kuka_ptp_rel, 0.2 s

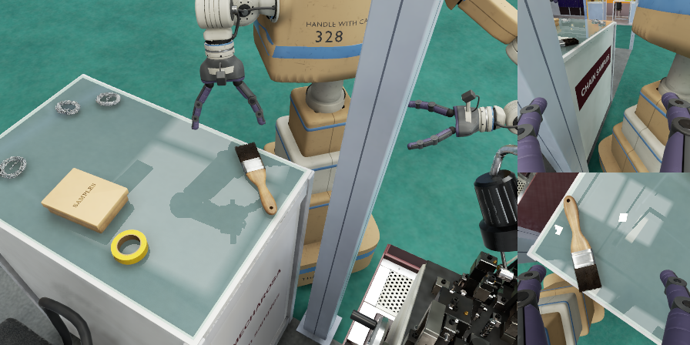R joints 5 129 20 141 -60 22 -97, 306 -376 150, 33 -1 -94, -22 -97 -6, 126, tips 0 -74 146, 0 74 147. L joints 67 34 -65 78 -76 50 112, 340 85 61, -43 -86 -28, -90 44 4, 126, tips 0 75 146, 0 -74 147. Torso joints 485. Camera 1026 -501 827, -63 17 -76, 26 97 0

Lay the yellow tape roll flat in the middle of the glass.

R: PTP_REL {A1 0.82, A2 -0.06, A3 -0.19, A4 0.42, A5 -0.01, A6 0.12, A7 0.20}
L: PTP_REL {A1 -0.66, A2 -0.30, A3 2.01, A4 -0.06, A5 -1.72, A6 -1.07, A7 -0.61}
SET_torso({t1 -18.2})
